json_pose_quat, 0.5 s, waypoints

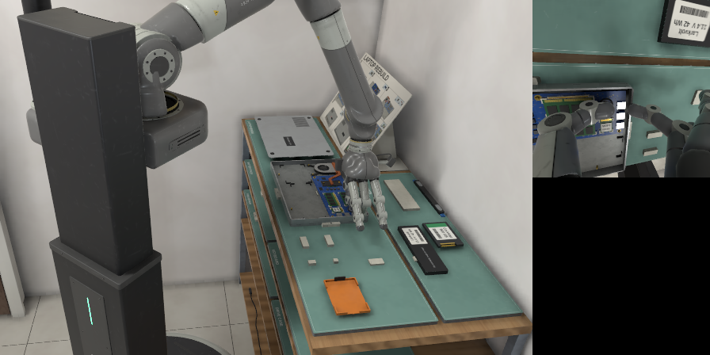R 469 -343 36, -15 -14 -98, -71 -67 21, 20, tips 0 -22 157, 30 123 158, 0 21 160, -30 122 159. Base. Camera -670 -773 837, 72 46 -51, 56 -83 5
{"arm": {"position": [0.469, -0.343, 0.036], "rotation": [0.096, 0.914, -0.392, -0.041], "gripper": 0.020, "thumb": [0.000, -0.022, 0.157], "index": [0.030, 0.123, 0.158], "middle": [0.000, 0.021, 0.160], "ring": [-0.030, 0.122, 0.159]}, "base": [0.000, 0.000, 0.000]}

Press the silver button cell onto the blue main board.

{"arm": {"position": [0.469, -0.344, 0.026], "rotation": [0.097, 0.914, -0.392, -0.042], "gripper": 0.021, "thumb": [0.000, -0.023, 0.159], "index": [0.030, 0.124, 0.157], "ring": [-0.030, 0.125, 0.157]}}
